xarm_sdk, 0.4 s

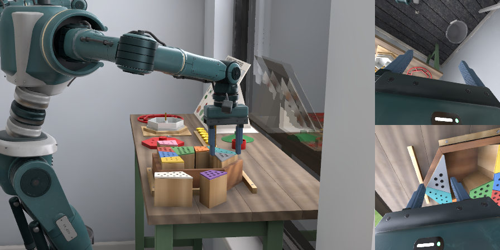R 370 -473 936, 1 -1 -100, -95 32 -2, 61. L 305 484 1105, 0 0 -100, 0 100 0, 110. Base. Camera -463 -1706 1305, 49 85 -20, 87 -50 1
right.set_servo_cartesian([369.9, -472.8, 936.0, -179.1, -0.3, -108.6])
right.set_gripper_position(469)
left.set_servo_cartesian([305.2, 483.7, 1104.9, 180.0, 0.0, -180.0])
left.set_gripper_position(850)
base.move(0.0, 0.0, 0.0)

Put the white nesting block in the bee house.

right.set_servo_cartesian([368.3, -472.9, 938.2, -179.1, -0.4, -108.6])
right.set_gripper_position(460)
left.set_servo_cartesian([305.1, 483.7, 1105.0, 180.0, 0.0, -180.0])
base.move(-0.1, -0.2, 0.0)
